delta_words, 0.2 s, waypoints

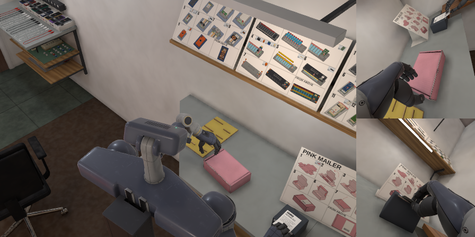R 389 1463 835, 65 50 57, 38 -87 33, 0, tips 15 44 122, 21 57 125, 4 58 125, -13 55 121, -27 56 109. L 96 1403 1251, 5 100 -1, -99 5 15, 52, tips 15 -13 125, 21 -80 125, 4 -80 125, -12 -81 122, -28 -83 109. Base. Camera 1545, -3 68 73, 100 5 0

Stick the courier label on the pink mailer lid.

R left 4 up 22 near 4t502509496i500494498m500498499r500497499l500499500 L right 0 tipaway 0 open 1t500500500i500500500m499500500r500500500l500499500 B500500500
